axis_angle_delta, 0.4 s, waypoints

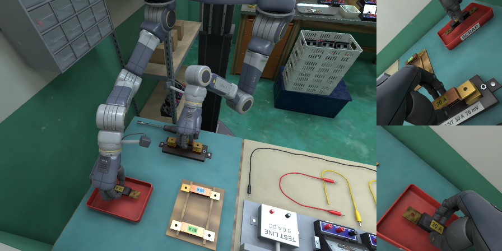R 682 -167 54, 0 0 -100, 100 0 0, 18, tips 15 31 124, 24 64 125, 7 63 125, -10 43 56, -22 42 51. L 460 -11 68, 4 1 -100, -100 2 -4, 18, tips 16 -30 124, 24 -63 125, 6 -63 125, -10 -43 56, -22 -42 51. Base. Camera 847 106 633, -62 -17 -77, -25 97 0

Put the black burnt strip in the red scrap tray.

right position: -0.3 0.2 -2.0; gripper: 0.3; thumb: 0.2 1.8 -0.6; index: -0.1 -1.0 -0.3; middle: 0.0 -0.9 -0.4; ring: 0.0 0.0 0.0; little: 0.1 -0.1 0.1
left position: 0.0 0.0 -0.3; rotation: -0.06 -0.08 -0.99 1.2; gripper: 0.3; thumb: 0.2 -1.8 -0.6; index: -0.2 1.0 -0.3; middle: 0.0 0.9 -0.4; ring: 0.0 0.1 0.0; little: 0.0 0.0 0.0
